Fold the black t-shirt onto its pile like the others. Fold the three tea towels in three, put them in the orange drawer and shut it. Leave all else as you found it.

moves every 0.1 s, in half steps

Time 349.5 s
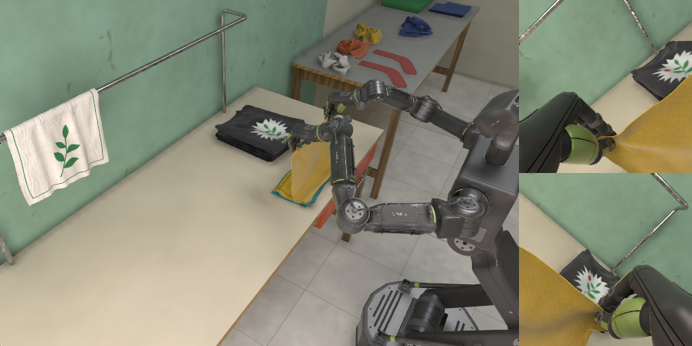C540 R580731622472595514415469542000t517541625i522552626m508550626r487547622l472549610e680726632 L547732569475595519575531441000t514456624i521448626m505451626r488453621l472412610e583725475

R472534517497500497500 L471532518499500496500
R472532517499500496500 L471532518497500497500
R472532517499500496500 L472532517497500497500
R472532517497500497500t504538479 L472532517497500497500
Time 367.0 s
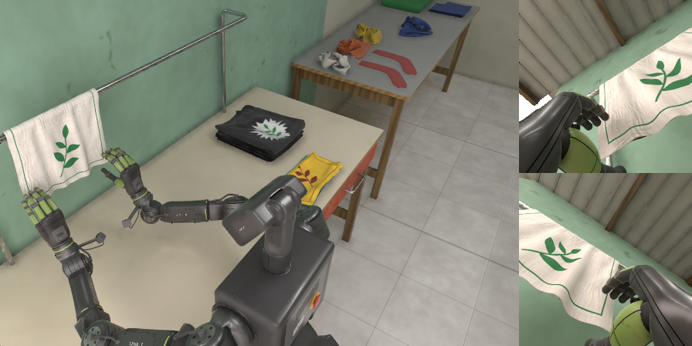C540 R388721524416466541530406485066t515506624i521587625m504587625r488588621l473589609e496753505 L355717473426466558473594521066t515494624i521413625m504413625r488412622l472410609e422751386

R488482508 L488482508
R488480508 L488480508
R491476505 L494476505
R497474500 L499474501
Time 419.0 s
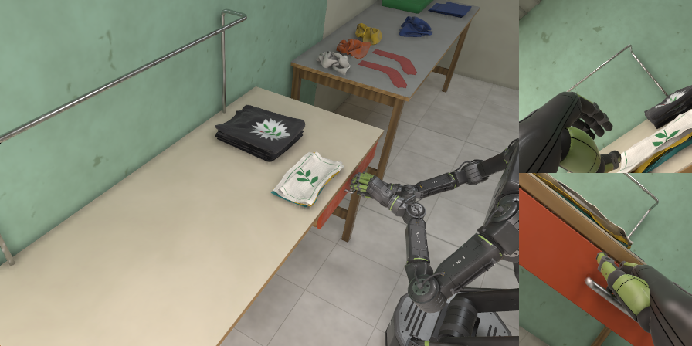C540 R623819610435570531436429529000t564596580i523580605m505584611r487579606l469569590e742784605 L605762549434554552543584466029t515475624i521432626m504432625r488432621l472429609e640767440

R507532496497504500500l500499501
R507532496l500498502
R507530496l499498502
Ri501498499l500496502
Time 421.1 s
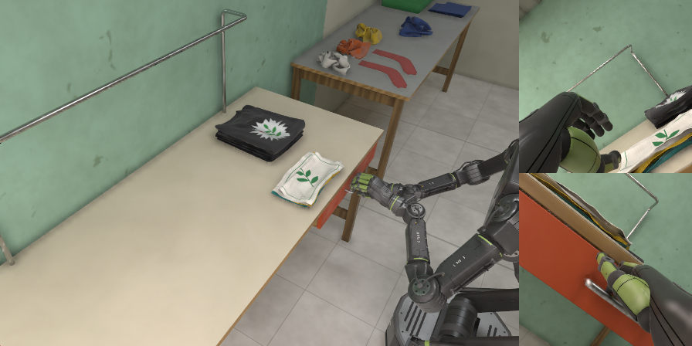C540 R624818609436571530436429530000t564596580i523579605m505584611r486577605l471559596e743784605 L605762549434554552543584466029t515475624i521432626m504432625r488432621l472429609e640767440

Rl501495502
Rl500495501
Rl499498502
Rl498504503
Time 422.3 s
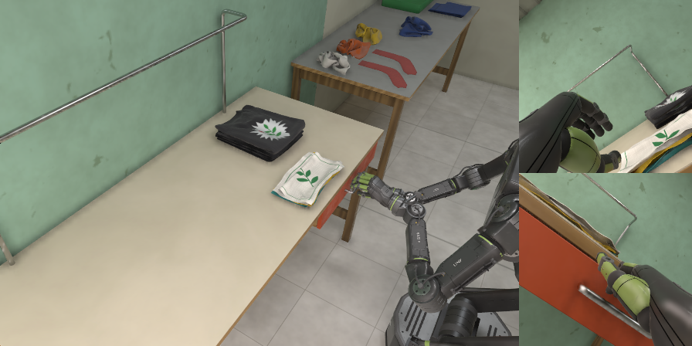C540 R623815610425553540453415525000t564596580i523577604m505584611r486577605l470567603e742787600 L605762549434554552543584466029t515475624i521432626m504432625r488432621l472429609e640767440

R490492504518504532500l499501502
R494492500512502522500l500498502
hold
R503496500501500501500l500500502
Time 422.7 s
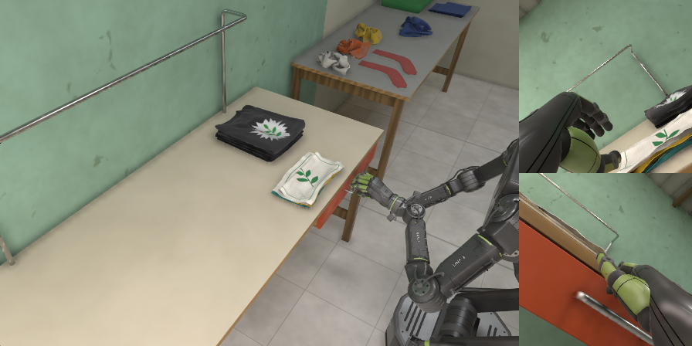C540 R621814611419538545467407518000t564596580i523577604m505584611r486577605l469569605e737787597 L605762549434554552543584466029t515475624i521432626m504432625r488432621l472429609e640767440

Rl500502502
Rl498498502
Rl499503501
Rl500505501
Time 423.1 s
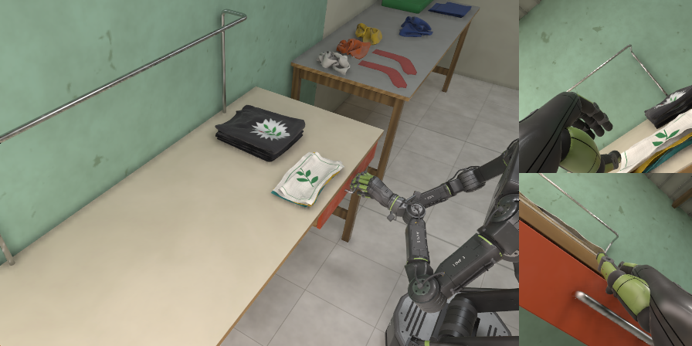C540 R621814611419537545467407518000t564596580i523577604m505584611r486577605l468569608e737787597 L605762549434554552543584466029t515475624i521432626m504432625r488432621l472429609e640767440

Rl500506501
Rl500504501
Rl499504501
Rl499504501
Rl499504500
Rl499505500
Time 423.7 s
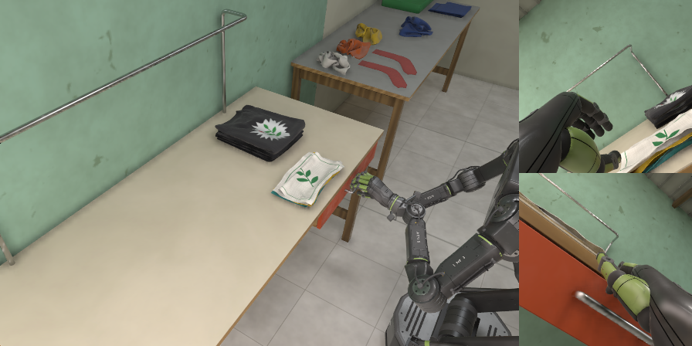C540 R621814611419537545467407518000t564596580i523577604m505584611r486577605l467579609e737787597 L605762549434554552543584466029t515475624i521432626m504432625r488432621l472429609e640767440

Rl500504500
hold
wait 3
R501500499
R501500499
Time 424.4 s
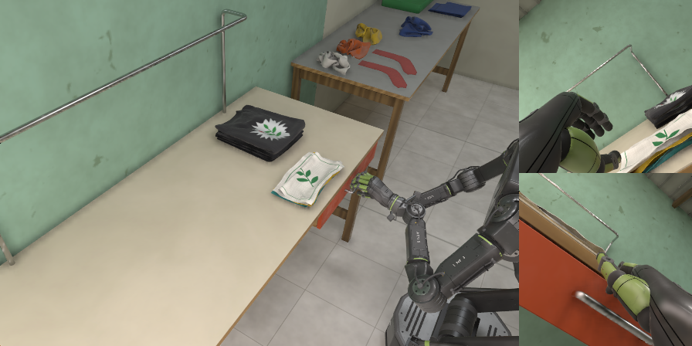C540 R621814611419537545467407518000t564596580i523577604m505584611r486577605l467583609e737787597 L605762549434554552543584466029t515475624i521432626m504432625r488432621l472429609e640767440

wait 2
Rl502503500
Rl501514496
hold
Rl500513495
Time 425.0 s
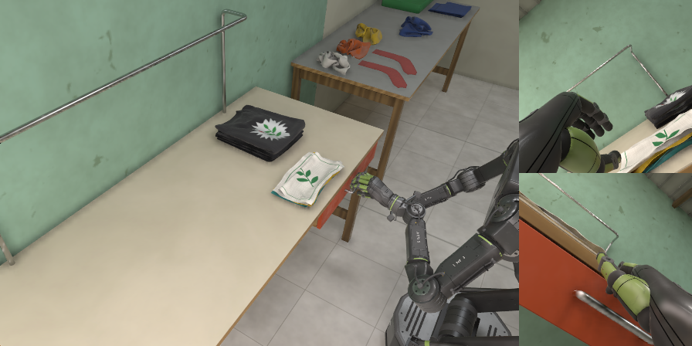C540 R621814611419537545467407518000t564596580i523577604m505584611r486577605l468594607e737787597 L605762549434554552543584466029t515475624i521432626m504432625r488432621l472429609e640767440

Rl499509496
hold
Rl499505498
Rl500503498
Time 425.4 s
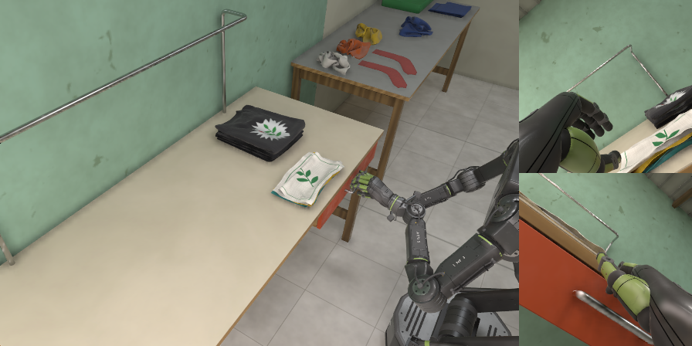C540 R621814611419537545467407518000t564596580i523577604m505584611r486577605l467604602e737787597 L605762549434554552543584466029t515475624i521432626m504432625r488432621l472429609e640767440

hold
hold
R494504505
R488512508
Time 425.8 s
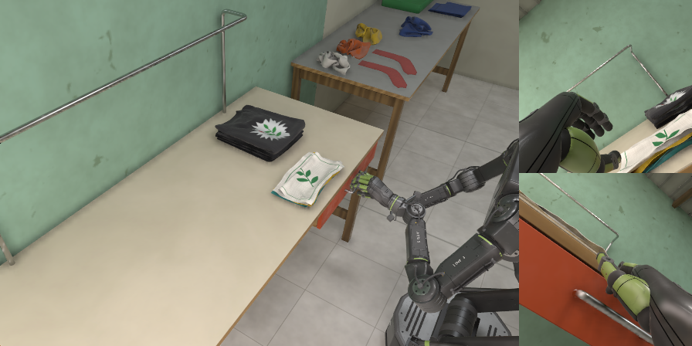C540 R621815611419537545467407518000t564596580i523577604m505584611r486577605l468602603e736787597 L605762549434554552543584466029t515475624i521432626m504432625r488432621l472429609e640767440

R490516507499500501500
R493518504
R499520501
R501516499
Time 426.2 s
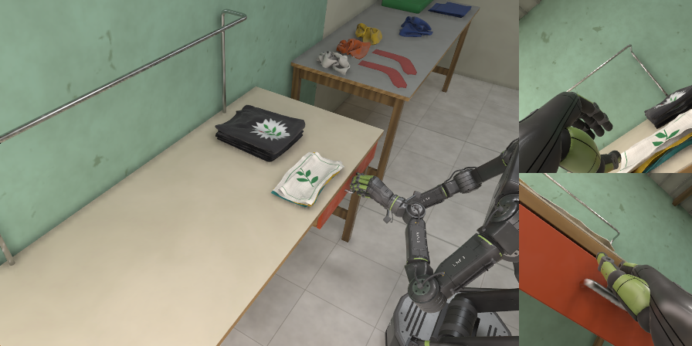C540 R619819612419537545468407518000t564596580i523577604m505584611r486577605l468602603e732787595 L605762549434554552543584466029t515475624i521432626m504432625r488432621l472429609e640767440

R503508500
R501500501
hold
hold
R501506499
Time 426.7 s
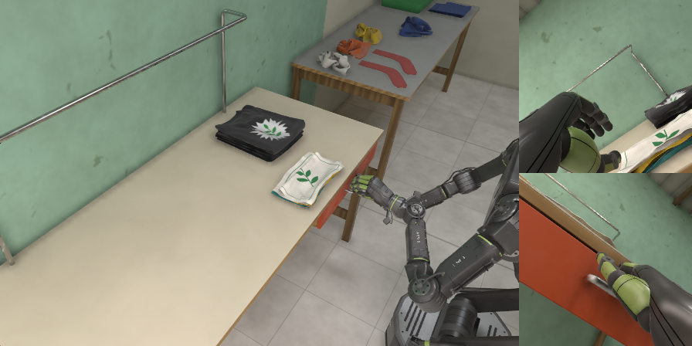C540 R619820612419537545468407518000t564596580i523577604m505584611r486577605l468602603e731787594 L605762549434554552543584466029t515475624i521432626m504432625r488432621l472429609e640767440

R501514499
R501516499499500499500
R504514499499500496500
R504508499l499504498
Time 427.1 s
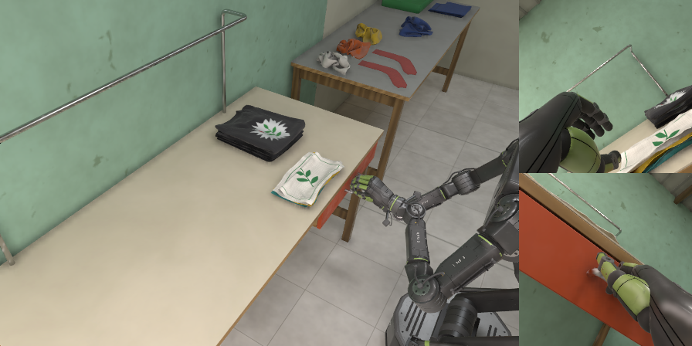C540 R619823612419538545466408519000t564596580i523577604m505584611r486577605l468603603e729787593 L605762549434554552543584466029t515475624i521432626m504432625r488432621l472429609e640767440

Rl499505497
Rl498505497
Rl498504497
Rl499501499
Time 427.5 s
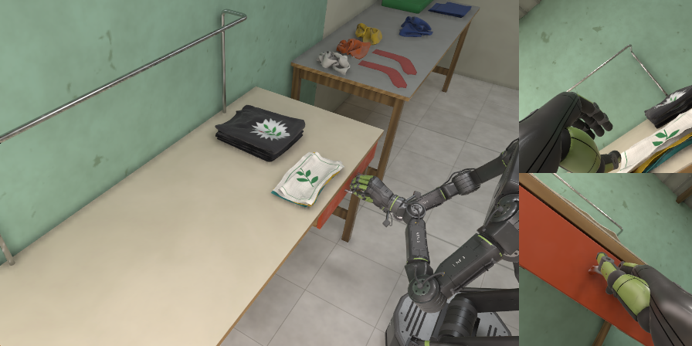C540 R619824612420539545466408519000t564596580i523577604m505584611r486577605l466609599e730787593 L605762549434554552543584466029t515475624i521432626m504432625r488432621l472429609e640767440

R506498497496502496500l501498501
R512500495493504490500l502497502
R513500494492502488500
R515500492493500490500l501500500
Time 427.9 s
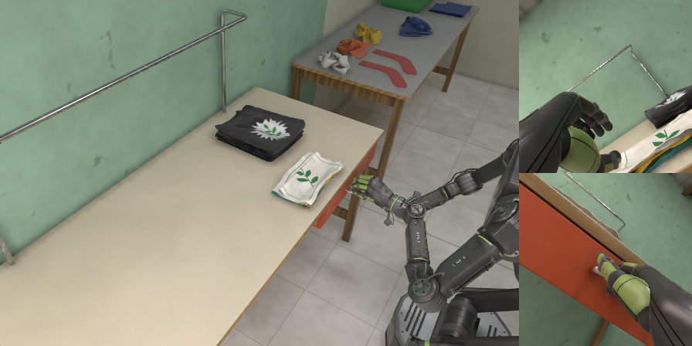C540 R620824611423546544460411523000t564596580i523578605m505584611r486577605l468605601e733788594 L605762549434554552543584466029t515475624i521432626m504432625r488432621l472429609e640767440

R516500491495500491500
R519500488496500493500l500502499
R522500485496500496500l498502498
R523500484499500499500l497502498
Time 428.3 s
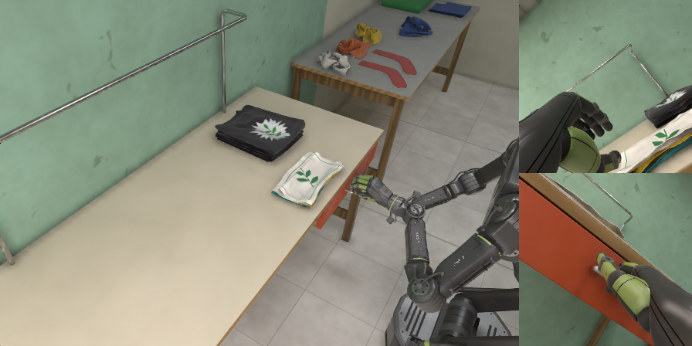C540 R622825610427553542454415527000t564596580i524580606m505584611r486578605l468607601e738789595 L605762549434554552543584466029t515475624i521432626m504432625r488432621l472429609e640767439

R523500484500500500500l498500500
R525500486l500498502
R523500487l501497503
R520500487i499496499l501498501
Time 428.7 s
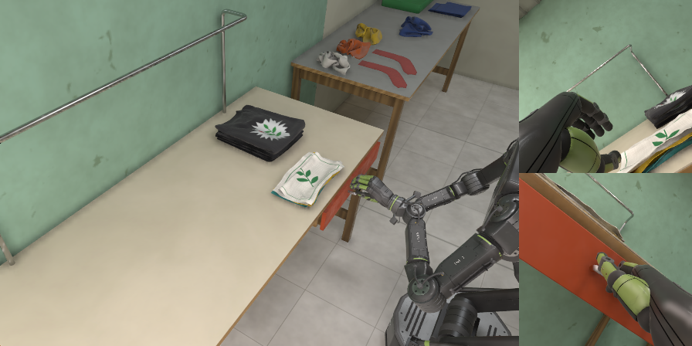C540 R625825609427554542453416527000t564596580i524580606m505584611r486579605l466606601e741789595 L605762549434554552543584466029t515475624i521432626m504432625r488432621l472429609e640767439

R517500489l501499500
Rl502500500
Rl501499501
hold
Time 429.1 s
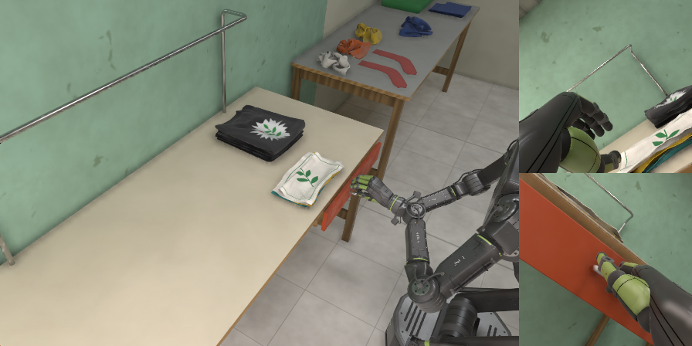C540 R626825608427554542453416527000t564596580i523580606m505584611r486579605l468605601e742790595 L605762549434554552543584466029t515475624i521432626m504432625r488432621l472429609e640767439

R513500494l499500500
R520500487l498501500
R529500482500500503500
R538500476499500501500l498501500
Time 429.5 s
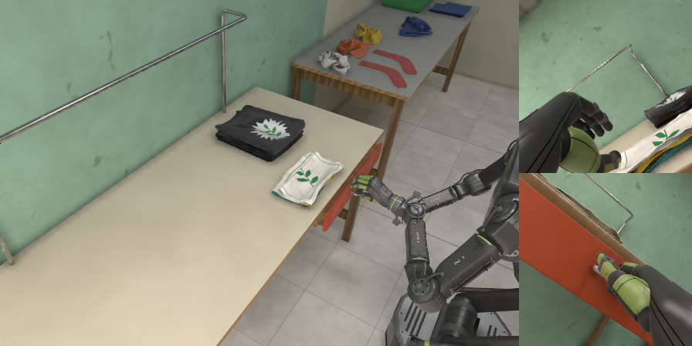C540 R628825607428555542453416528000t564596580i523580606m505584611r486578605l467606601e744790595 L605762549434554552543584466029t515475624i521432626m504432625r488432621l472429609e640767439

R542500475i500496498l499500500
R545500472501500501500l501499500
R547500471l502499501
R547500471501500501500r500499499l503499500
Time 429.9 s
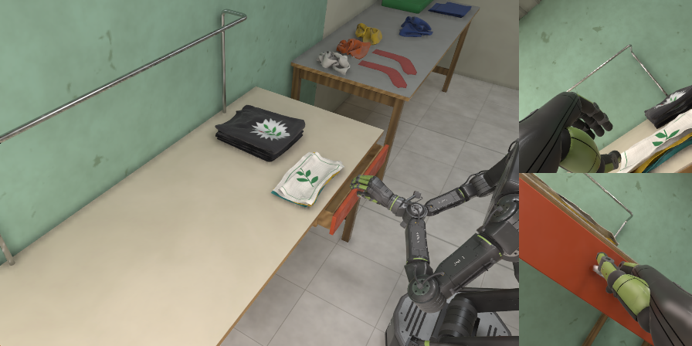C540 R635825602428556541451417528000t564596580i523579606m505584611r486578605l467605602e751791595 L605762549434554552543584466029t515475624i521432626m504432625r488432621l472429609e640767439

R547500471500500500500l503501499e533502500
R547500471l502500500e531500501
R547500471i500495499l499501500
R547498471500500503500
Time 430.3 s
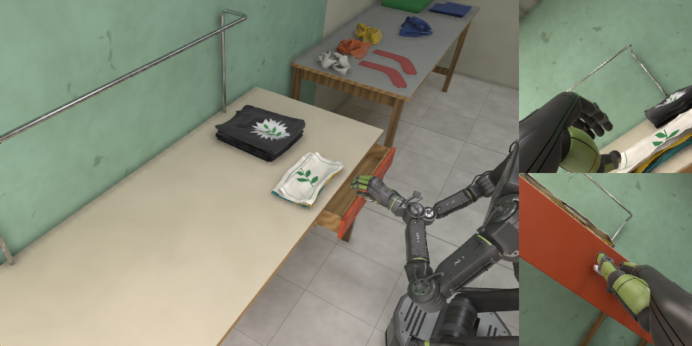C540 R643825597429558541450418529000t564596580i523580606m505584611r486579605l469606601e758791595 L605762549434554552543584466029t515475624i521432626m504432625r488432621l472429609e640767439

R547498471l498500500
R547500471501500501500l497499501
R547500471500500500500l497499501
R547500471l497499501
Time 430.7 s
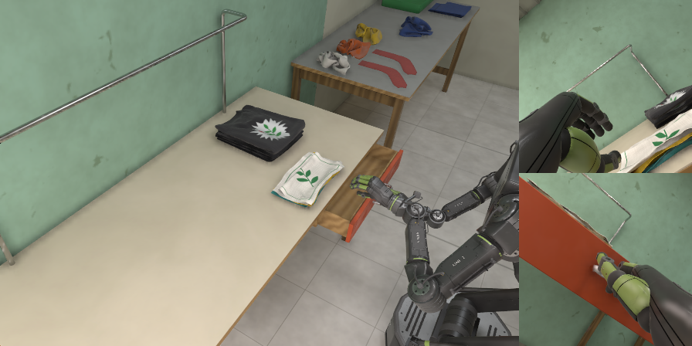C540 R651825592430559540449419530000t564596580i524579606m505584611r486579605l466606601e764791594 L605762549434554552543584466029t515475624i521432626m504432625r488432621l472429609e640767439

R547500471501500501500
R547500471501500501500l501499500
R547500471500500500500l503500500
R545498472i499495498l505501500
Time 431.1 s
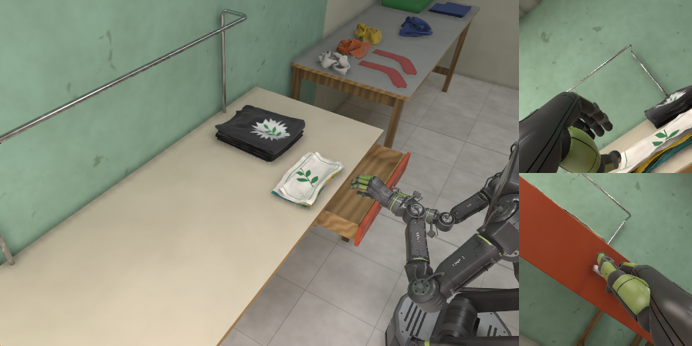C540 R658825587431561539447421531000t564596580i524579606m505584611r486579605l466604602e770790593 L605762549434554552543584466029t515475624i521432626m504432625r488432621l472429609e640767440

R542498475l502501500
R529500482l499500500
R516500491l497500500
Rl497500500
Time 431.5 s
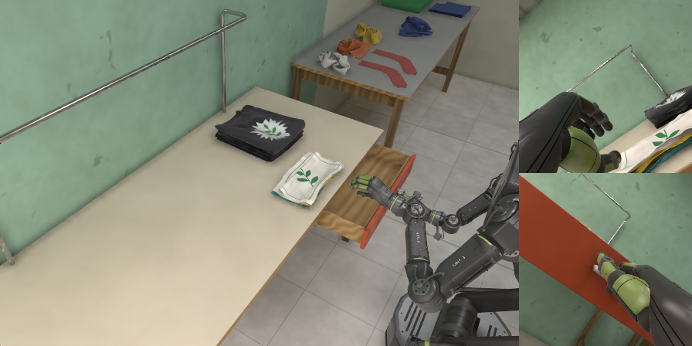C540 R663825585431561539447421531000t564596580i523579606m505584611r486578605l467605601e774790592 L605762549434554552543584466029t515475624i521432626m504432625r488432621l472429609e640767440

Rl499500500
R513498494l501500500
R520498490501500501500r500500499
R529498482
